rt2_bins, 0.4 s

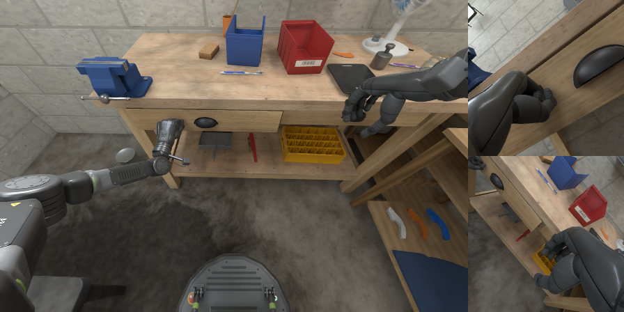R 421 -274 1004, 0 1 -100, 95 31 0, 35, tips 15 22 124, 21 72 125, 4 72 125, -12 72 121, -28 75 109. L 691 235 750, 88 -10 -46, -45 6 -89, 0, tips 34 -64 101, 21 -42 63, 5 -40 64, -10 -38 59, -22 -37 54. Base. Head 0 46. Camera 140 -1 1270, 59 0 -81, 0 -100 0

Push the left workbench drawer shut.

0 128 128 128 128 128 128 163 128 128 128 128 128 128 128 128 128 128 128 128 128 128 128 133 128 128 128 128 128 255 128 127 128 128 128 128 128 128 128 128 128 128 128 128 128 128 128 128 128 128
